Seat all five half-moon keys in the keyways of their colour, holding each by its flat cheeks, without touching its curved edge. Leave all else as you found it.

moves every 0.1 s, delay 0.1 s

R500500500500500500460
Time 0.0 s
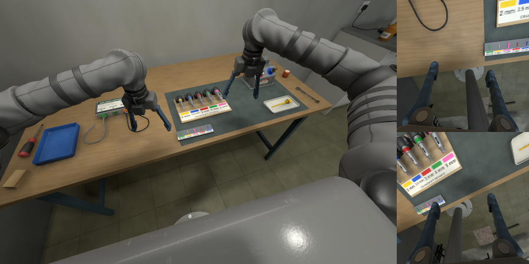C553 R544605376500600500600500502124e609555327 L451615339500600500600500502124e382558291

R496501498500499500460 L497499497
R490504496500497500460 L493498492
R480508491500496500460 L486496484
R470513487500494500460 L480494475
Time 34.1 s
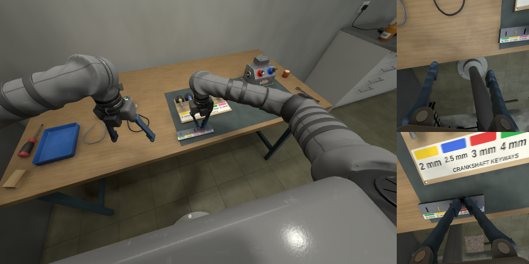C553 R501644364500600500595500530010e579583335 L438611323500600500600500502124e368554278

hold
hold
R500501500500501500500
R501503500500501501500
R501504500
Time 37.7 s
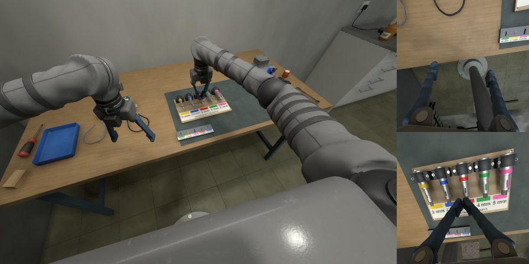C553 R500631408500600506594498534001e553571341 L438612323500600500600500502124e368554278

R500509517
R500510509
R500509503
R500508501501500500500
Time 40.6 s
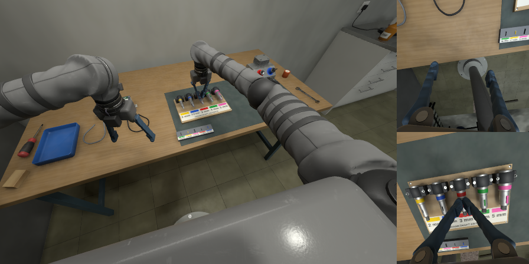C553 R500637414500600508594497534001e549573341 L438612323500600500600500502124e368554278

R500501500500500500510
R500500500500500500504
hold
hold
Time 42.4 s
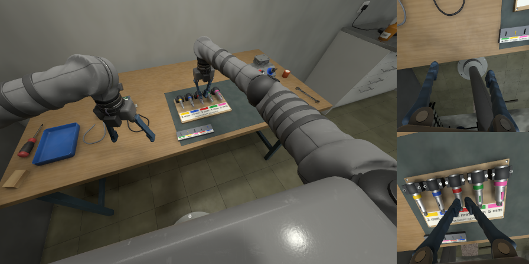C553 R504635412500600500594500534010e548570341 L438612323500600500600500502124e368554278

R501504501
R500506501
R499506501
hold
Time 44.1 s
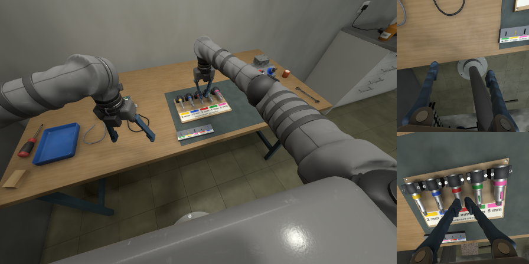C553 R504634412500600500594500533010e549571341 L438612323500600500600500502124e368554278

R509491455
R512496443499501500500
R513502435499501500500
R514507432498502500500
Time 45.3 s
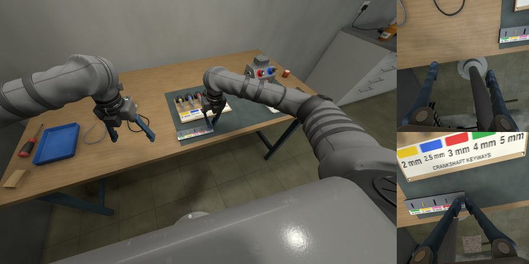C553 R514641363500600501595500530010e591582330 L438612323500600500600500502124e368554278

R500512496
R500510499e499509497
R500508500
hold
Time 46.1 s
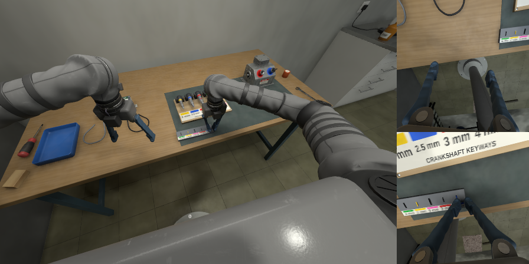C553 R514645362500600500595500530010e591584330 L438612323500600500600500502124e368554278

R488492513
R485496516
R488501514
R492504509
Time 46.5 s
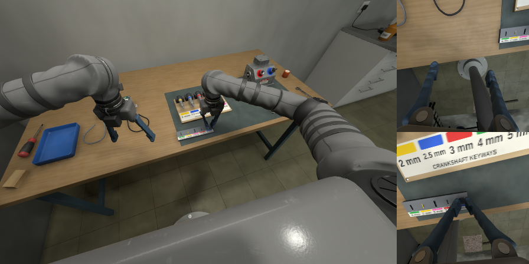C553 R511643365500600500595500530010e586583332 L438612323500600500600500502124e368554278

R497504504
R499503501
hold
hold
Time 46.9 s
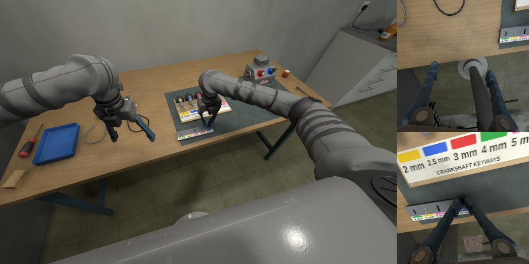C553 R510644367500600500595500530010e585584332 L438611323500600500600500502124e368554278

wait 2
R500501500499501501500
R500503500499501502500
R500504500
R500504500
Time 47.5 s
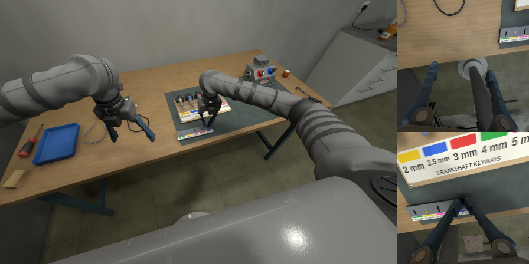C553 R510645367499600499596501529010e586585332 L438612323500600500600500502124e368554278

hold
hold
R500501500500500500490
hold
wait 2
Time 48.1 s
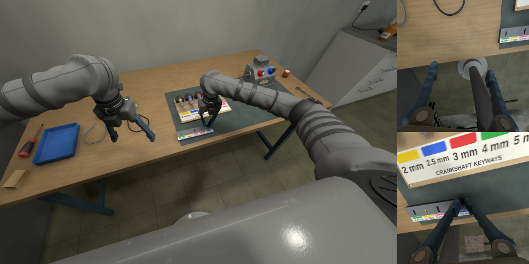C553 R510645367498600499596502529010e586585332 L438612323500600500600500502124e368554278

hold
hold
hold
hold
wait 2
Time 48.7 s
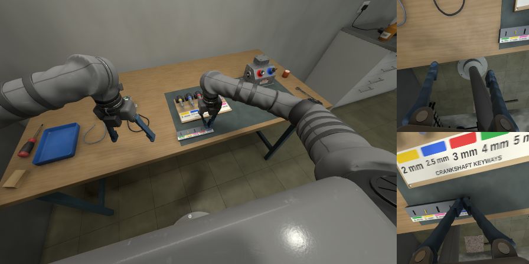C553 R510645367498600499596502529000e586585332 L438611323500600500600500502124e368554278

R499500500500500498500
R499499500501500497500
R500498500501500496500
R500497500501500497500
R500495500
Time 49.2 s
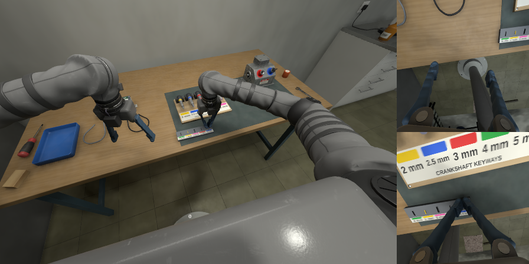C553 R510645367501600500596499529000e584584333 L438612323500600500600500502124e368554278

R500493501
R499488503501500499500
R496483508
R491478518502499499500
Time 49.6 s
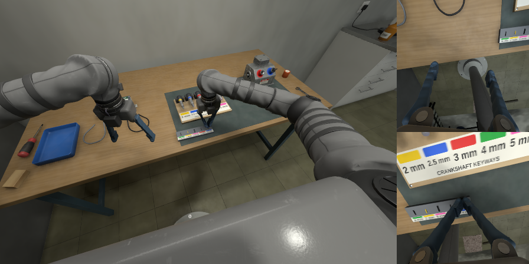C553 R509643367503600501596497529000e584583333 L438611323500600500600500502124e368554278

R485475529502499500500
R479476539503498500500e468489513
R475478546503498500500e460491513
R473483550503498499500
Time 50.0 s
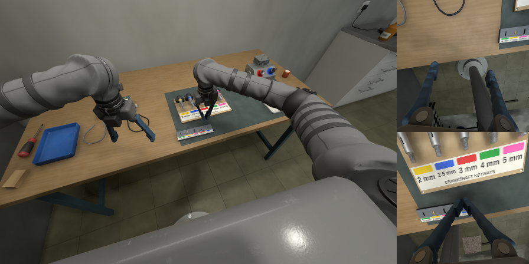C553 R505636375503600502595496530000e578578337 L438612323500600500600500502124e368554278

R472487553504498499500
R471491554
R471495553504499500500
R474499549505499500500
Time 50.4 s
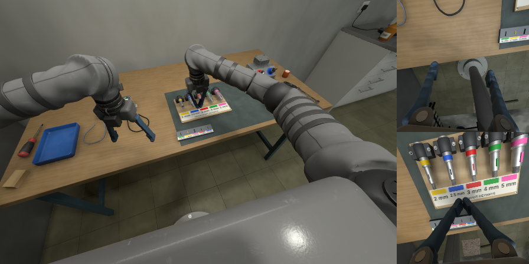C553 R496631391504600504595495532000e561575340 L438611323500600500600500502124e368554278

R478504543505498500500
R483506533
R488507524504499500500
R493509515
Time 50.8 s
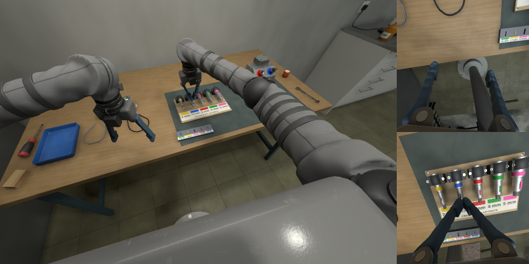C553 R488632406504600507594494533000e541571340 L438612323500600500600500502124e368554278

R497510508
R499509503
R500508501
hold
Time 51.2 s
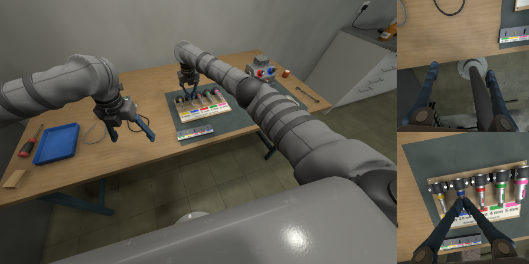C553 R487635409504599510594493533000e539572340 L438612323500600500600500502124e368554278

R500503500
hold
hold
hold
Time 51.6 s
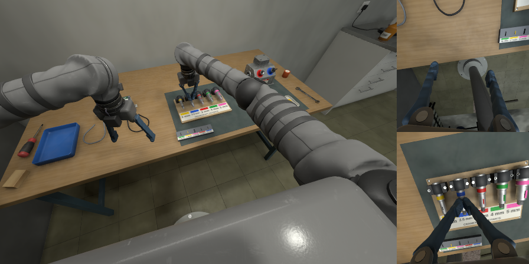C553 R487636409504599510594493533000e539572340 L438612323500600500600500502124e368554278

hold
hold
hold
R500501500
R500501500500501500500
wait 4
R500500500500499500500
hold
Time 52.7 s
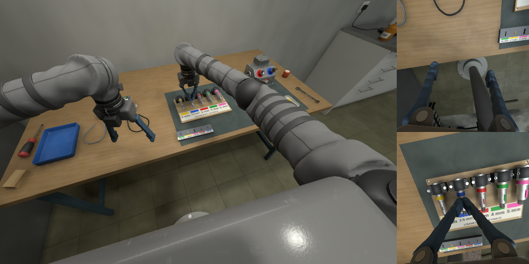C553 R487636409504599510594493532000e539572340 L438612323500600500600500502124e368554278

R500501500
R500503500
hold
hold
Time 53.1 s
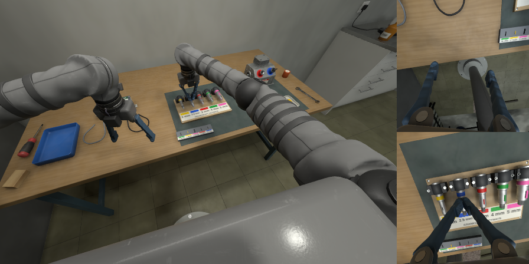C553 R487636409504599510594493533000e539572340 L438612323500600500600500502124e368554278

hold
hold
hold
R500501500
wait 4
R500502500
hold
R500503500
R500502500500500500510
R500502500500500500504
hold
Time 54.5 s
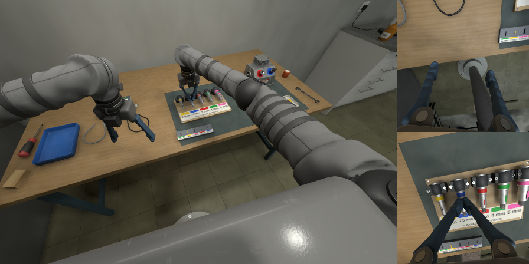C553 R487637409504599510594493533000e539573340 L438611323500600500600500502124e368554278

hold
hold
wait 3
R500495500
R500490499
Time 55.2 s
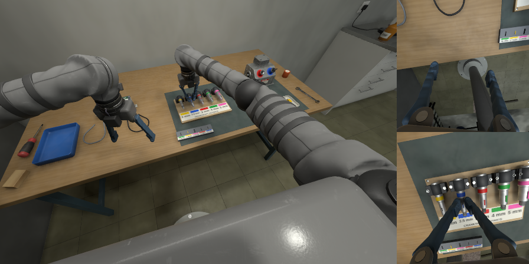C553 R487637409504599510594493533010e539573340 L438612323500600500600500502124e368554278

R498490496497500501500
R496493493493500502500
R494498490491500503500
R493500490492500503500
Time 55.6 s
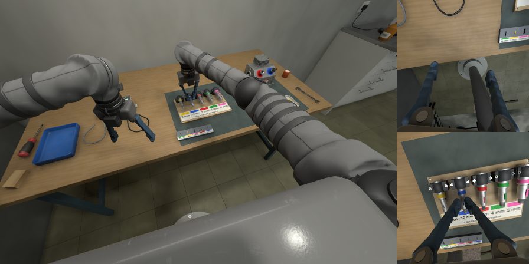C553 R486635407502600505594497533010e537571340 L438612323500600500600500502124e368554278

R496501492
R498502496497500501500
R499503499
R499504501
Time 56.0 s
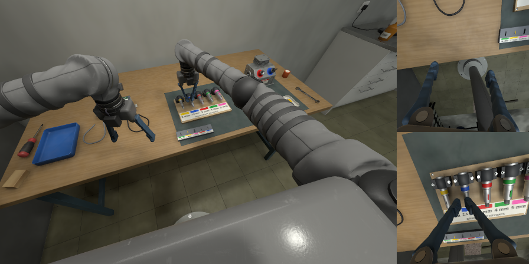C553 R485635405500600500594500533010e535571339 L438612323500600500600500502124e368554278

R499505501
R500506501
R500505501
hold
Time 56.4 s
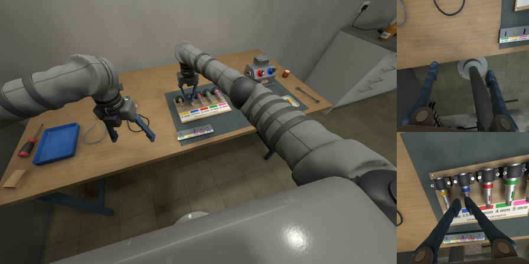C553 R485637406500600500594500533010e534571339 L438611323500600500600500502124e368554278

R500498501
R500495500
hold
R500496500
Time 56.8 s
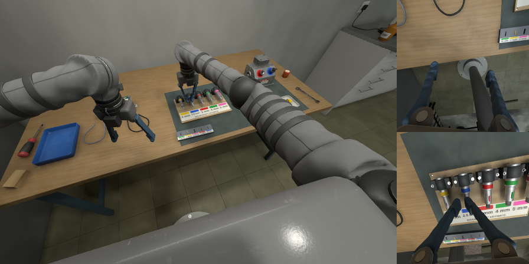C553 R485636406500600500594500533010e534570339 L438611323500600500600500502124e368554278

hold
hold
hold
R500494495
R501490488
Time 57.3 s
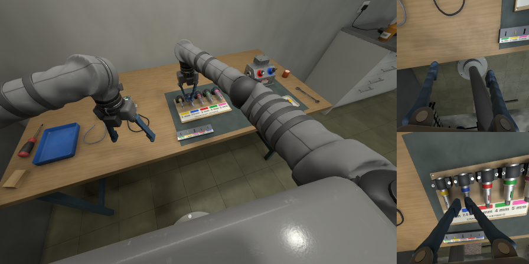C553 R484635406500600500594500533010e535570339 L438612323500600500600500502124e368554278

R502488475
R503489461500501500500
R504494447
R505498437499502500500
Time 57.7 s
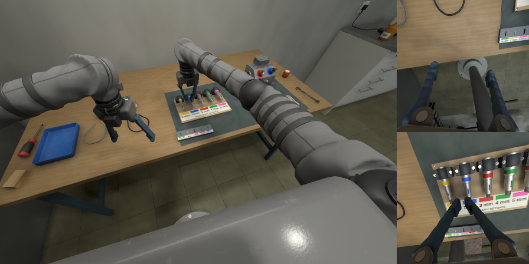C553 R485631396500600501594499533010e547575340 L438612323500600500600500502124e368554278

R505504432
R505508431
R505514431498501500500
R505518433
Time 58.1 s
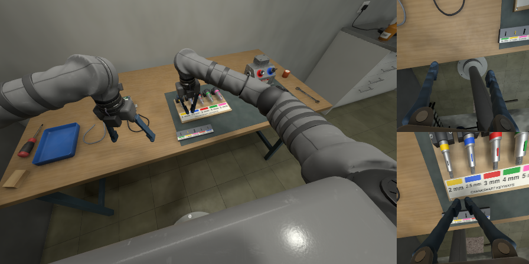C553 R487633374500600502595499532010e562580339 L438612323500600500600500502124e368554278

R505522440498502500500
R504524450
R503522464
R501520476
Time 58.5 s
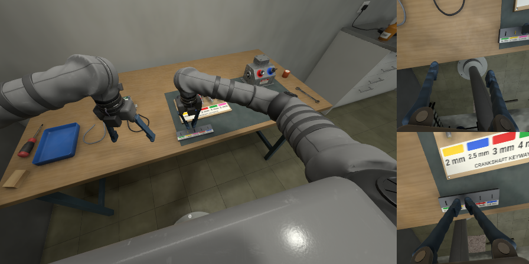C553 R488640357500600501595500530010e569584337 L438612323500600500600500502124e368554278

R501516486
R500514493
R500510498
R500509499
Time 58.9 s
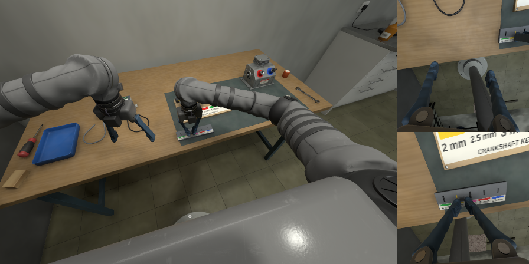C553 R489644354500600500595500530010e569587335 L438612323500600500600500502124e368554278

hold
hold
R500499500
R499496501e498500500
R495492506e493498502
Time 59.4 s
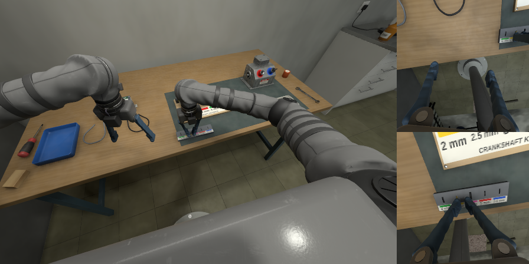C553 R489645354500600500595500530010e569587335 L438612323500600500600500502124e368554278

R490491511
R487494515
R486498516
R490502512
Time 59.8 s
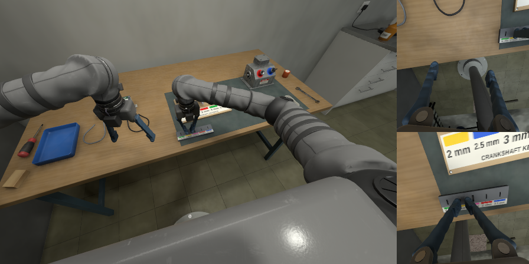C553 R485643358500600500595500530010e565586336 L438612323500600500600500502124e368554278

R494504507
R498504503
hold
hold
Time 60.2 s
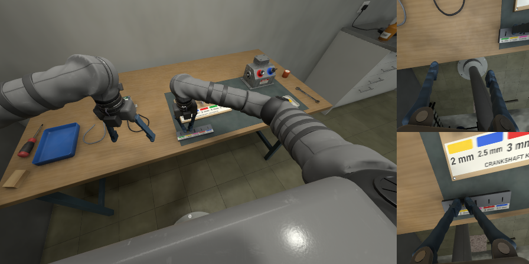C553 R484644360500600500595500530010e563587336 L438611323500600500600500502124e368554278

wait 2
R500497500
R500494500
R501490498
R504488496
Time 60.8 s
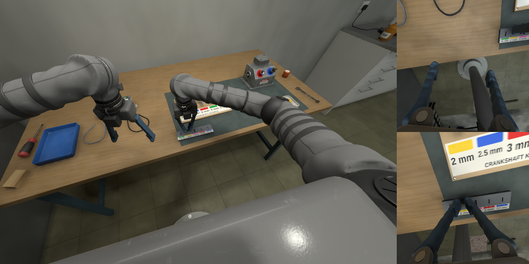C553 R484643360500600500595500530010e563586336 L438612323500600500600500502124e368554278

R509492489
R513498484
R513505483
R510509487
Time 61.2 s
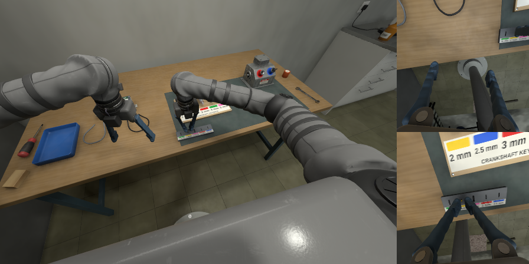C553 R486641356500600500595500530010e568585336 L438612323500600500600500502124e368554278

R506510493
R503510497
R501510499e500509496
R500509500e499509496
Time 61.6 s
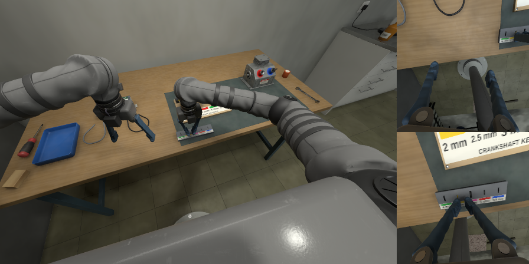C553 R488644354500600500595500530010e569587335 L438612323500600500600500502124e368554278

hold
hold
R500499500
R499496501
R495493506
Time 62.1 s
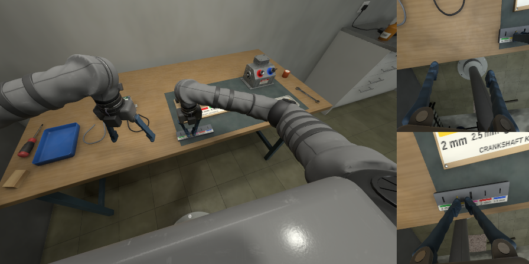C553 R488645354500600500595500530010e569588335 L438611323500600500600500502124e368554278

R490491511
R486493516
R486498516
R490502513
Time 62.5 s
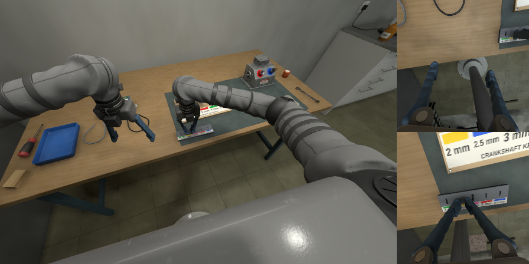C553 R485643357500600500595500530010e565586336 L438612323500600500600500502124e368554278

R494505507
hold
hold
hold
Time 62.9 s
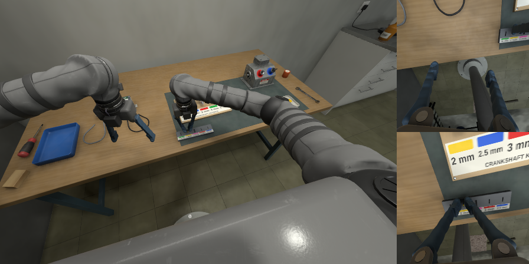C553 R483644359500600500595500530010e563587336 L438611323500600500600500502124e368554278

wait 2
R500497500
R500494500
R500490498
R500488495
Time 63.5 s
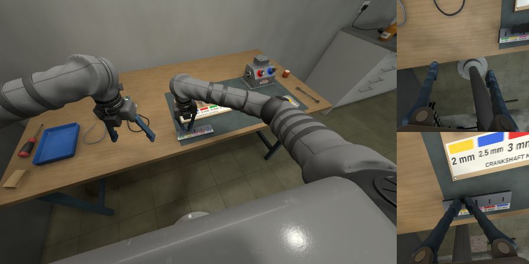C553 R483643359500600500595500530010e563586336 L438612323500600500600500502124e368554278

R498492487
R498498480
R497505479e501506497
R498508484
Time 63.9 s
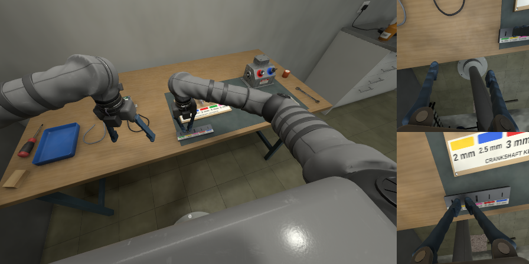C553 R483641356500600500595500530010e564584337 L438612323500600500600500502124e368554278

R499510491
R499510496
R500510499
R500509500
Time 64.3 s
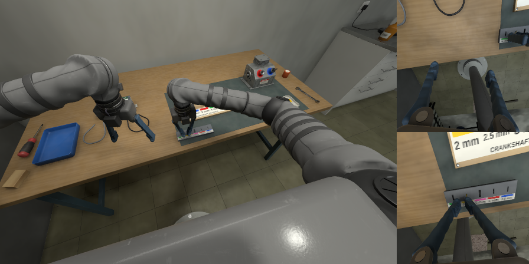C553 R482644352500600500595500530010e564587336 L438612323500600500600500502124e368554278

R500506500
hold
R500499500
R500496501
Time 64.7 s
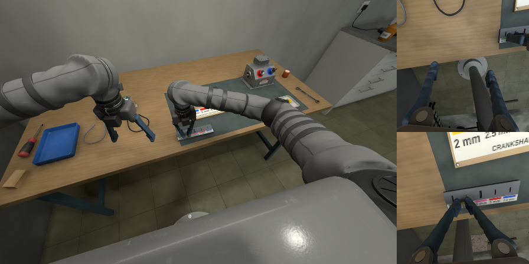C553 R482645352500600500595500530010e564588336 L438611323500600500600500502124e368554278

R501492507
R502491514
R503494520
R503498521
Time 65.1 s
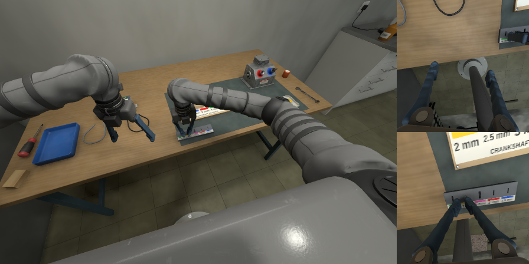C553 R483643355500600500595500530010e564586336 L438612323500600500600500502124e368554278

R502502516
R501504509
R500504503
hold
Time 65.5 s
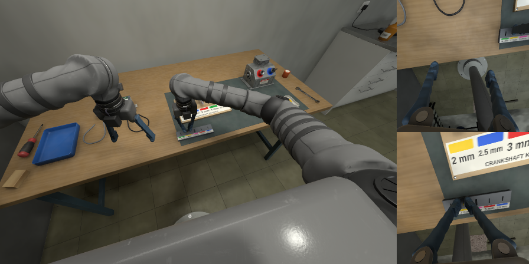C553 R483644359500600500595500530010e563586336 L438612323500600500600500502124e368554278

hold
R500501500
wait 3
R500502500500500501500
R500503500499499502500
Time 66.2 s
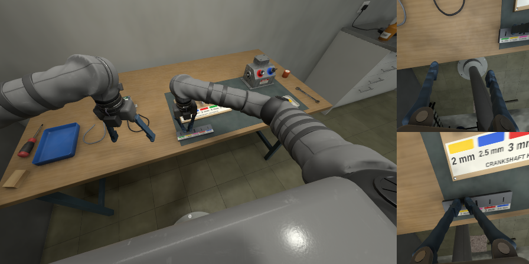C553 R483644359500600500595500530010e563587336 L438612323500600500600500502124e368554278

R500504500
R500504500
hold
hold
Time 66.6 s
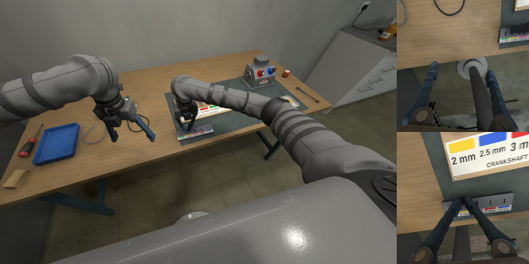C553 R483645359498600499595502531010e564588336 L438611323500600500600500502124e368554278

R500502500500500500490
hold
hold
hold
hold
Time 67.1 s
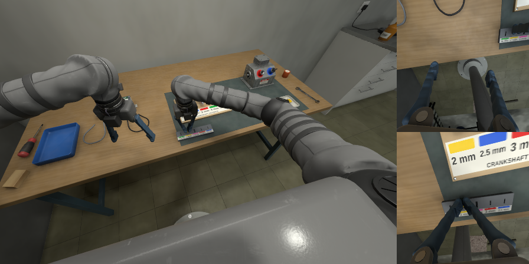C553 R483645360498600499595502531001e564588336 L438612323500600500600500502124e368554278

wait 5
R500500500
R500498500
R500495500
R500491500e499498501
R499487503
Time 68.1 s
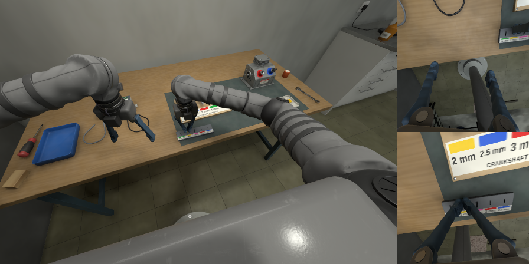C553 R483645359498600499595502531000e564587336 L438612323500600500600500502124e368554278

R498483508501500500500
R496479519502499500500
R493476530
R491476542502498500500
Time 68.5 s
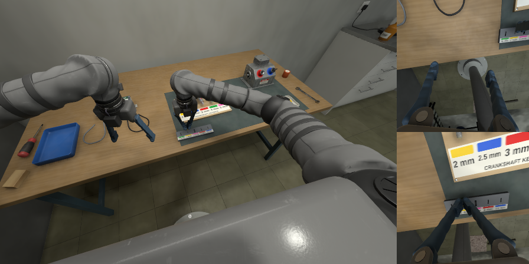C553 R483639363498600500595502531000e562584337 L438612323500600500600500502124e368554278

R489479550503499500500
R488483555503499500500
R487487557504499501500
R487492558504498501500
